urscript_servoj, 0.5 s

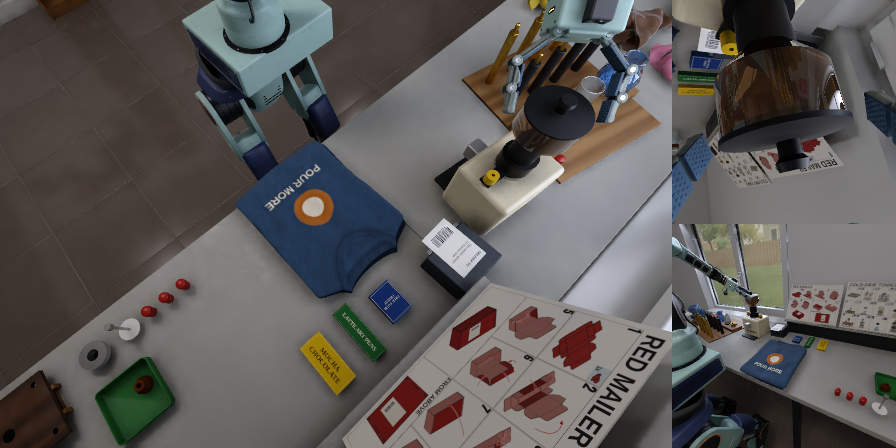R joints -60 47 -36 80 -32 59 103, 624 185 307, 49 -62 -61, 78 62 0, 138. Torso joints 353. Base. Camera 651 -308 759, -29 22 -93, 68 73 -4
servoj([-1.0555, 0.8206, -0.6288, 1.3976, -0.5533, 1.0375, 1.7995])
rq_move(0)
set_torso([0.353])
set_base([0.000, 0.000, 0.0000])

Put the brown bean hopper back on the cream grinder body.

servoj([-1.0505, 0.6691, -0.5866, 1.3344, -0.5006, 1.1591, 1.6304])
set_base([0.000, 0.000, 0.0003])
